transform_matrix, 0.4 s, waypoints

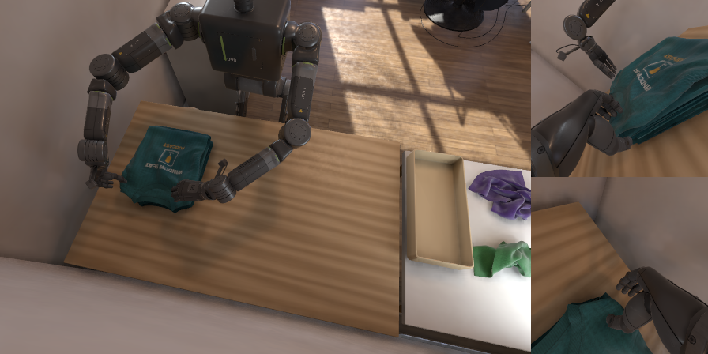R 593 -378 108, -11 30 -95, 33 -89 -32, 50, tips 15 14 124, 21 79 125, 4 79 125, -13 80 122, -28 82 109. L 564 -93 101, 2 -31 -95, -7 95 -31, 49, tips 15 -15 125, 21 -79 125, 4 -80 125, -13 -80 122, -27 -81 109. Base. Camera 840 287 1070, -39 -11 -92, -24 97 -1
right matrix: 0.938 0.328 -0.112 0.593 0.347 -0.889 0.298 -0.378 -0.002 -0.318 -0.948 0.108; gripper: 0.050; thumb: 0.015 0.014 0.124; index: 0.021 0.079 0.125; middle: 0.004 0.079 0.125; ring: -0.013 0.080 0.122; little: -0.028 0.082 0.109
left matrix: -0.998 -0.065 0.022 0.564 -0.069 0.948 -0.311 -0.093 -0.001 -0.312 -0.950 0.101; gripper: 0.049; thumb: 0.015 -0.015 0.125; index: 0.021 -0.079 0.125; middle: 0.004 -0.080 0.125; ring: -0.013 -0.080 0.122; little: -0.027 -0.081 0.109
base: 0.000 0.000 0.000

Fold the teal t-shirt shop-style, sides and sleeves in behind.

right matrix: 0.938 0.329 -0.108 0.593 0.346 -0.892 0.290 -0.375 -0.001 -0.310 -0.951 0.078
left matrix: -0.998 -0.066 0.021 0.565 -0.069 0.948 -0.310 -0.096 0.000 -0.311 -0.950 0.075; little: -0.027 -0.082 0.109
